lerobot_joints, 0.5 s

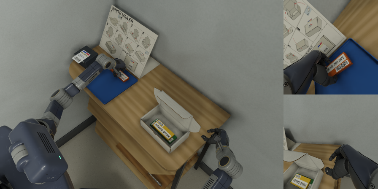R joints 49 83 -62 58 105 -64 19, 660 -246 1027, 1 74 -67, 100 -2 0, 13, tips 15 27 124, 16 67 125, 7 43 74, -10 41 66, -21 39 59. L joints 41 73 -54 49 43 -65 -6, 689 432 869, 0 21 -98, -100 0 0, 27, tips 14 -18 125, 15 -77 126, 6 -43 74, -10 -41 66, -22 -40 59. Torso joints 476. Base. Camera 94 -414 2019, 41 43 -80, 73 -68 0
{"right_j1.pos": 48.7, "right_j2.pos": 82.6, "right_j3.pos": -61.6, "right_j4.pos": 58.2, "right_j5.pos": 104.7, "right_j6.pos": -64.2, "right_j7.pos": 19.3, "right_grip.pos": 13, "right_thumb_x.pos": 14.9, "right_thumb_y.pos": 27.3, "right_thumb_z.pos": 124.3, "right_index_x.pos": 15.6, "right_index_y.pos": 66.6, "right_index_z.pos": 125.3, "right_middle_x.pos": 6.6, "right_middle_y.pos": 43.4, "right_middle_z.pos": 73.9, "right_ring_x.pos": -9.8, "right_ring_y.pos": 40.7, "right_ring_z.pos": 65.7, "right_little_x.pos": -21.4, "right_little_y.pos": 38.8, "right_little_z.pos": 59.5, "left_j1.pos": 40.8, "left_j2.pos": 72.7, "left_j3.pos": -53.6, "left_j4.pos": 48.6, "left_j5.pos": 43.4, "left_j6.pos": -65.4, "left_j7.pos": -5.8, "left_grip.pos": 28, "left_thumb_x.pos": 14.3, "left_thumb_y.pos": -18.3, "left_thumb_z.pos": 124.6, "left_index_x.pos": 14.6, "left_index_y.pos": -76.8, "left_index_z.pos": 125.6, "left_middle_x.pos": 5.8, "left_middle_y.pos": -43.3, "left_middle_z.pos": 74.5, "left_ring_x.pos": -9.8, "left_ring_y.pos": -40.6, "left_ring_z.pos": 66.3, "left_little_x.pos": -21.6, "left_little_y.pos": -39.5, "left_little_z.pos": 59.3, "t1.pos": 476.1, "forward.pos": 0.0, "left.pos": 0.0, "turn_left.pos": 0.0}

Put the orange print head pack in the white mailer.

{"right_j1.pos": 48.8, "right_j2.pos": 82.7, "right_j3.pos": -61.5, "right_j4.pos": 58.3, "right_j5.pos": 104.7, "right_j6.pos": -64.3, "right_j7.pos": 19.4, "right_grip.pos": 13, "right_thumb_x.pos": 15.0, "right_thumb_y.pos": 27.7, "right_thumb_z.pos": 124.2, "right_index_x.pos": 15.5, "right_index_y.pos": 66.8, "right_index_z.pos": 125.3, "right_middle_x.pos": 6.6, "right_middle_y.pos": 43.4, "right_middle_z.pos": 73.8, "right_ring_x.pos": -9.7, "right_ring_y.pos": 40.6, "right_ring_z.pos": 65.4, "right_little_x.pos": -21.2, "right_little_y.pos": 38.8, "right_little_z.pos": 59.6, "left_j1.pos": 40.2, "left_j2.pos": 73.9, "left_j3.pos": -53.1, "left_j4.pos": 47.5, "left_j5.pos": 43.8, "left_j6.pos": -66.1, "left_j7.pos": -6.2, "left_grip.pos": 10, "left_thumb_x.pos": 15.8, "left_thumb_y.pos": -33.6, "left_thumb_z.pos": 122.0, "left_index_x.pos": 16.9, "left_index_y.pos": -61.1, "left_index_z.pos": 122.9, "left_middle_x.pos": 5.9, "left_middle_y.pos": -43.4, "left_middle_z.pos": 69.0, "left_ring_x.pos": -9.8, "left_ring_y.pos": -40.6, "left_ring_z.pos": 61.0, "left_little_x.pos": -20.5, "left_little_y.pos": -39.5, "left_little_z.pos": 55.9, "t1.pos": 476.1, "forward.pos": -0.1, "left.pos": -0.1, "turn_left.pos": 0.0}
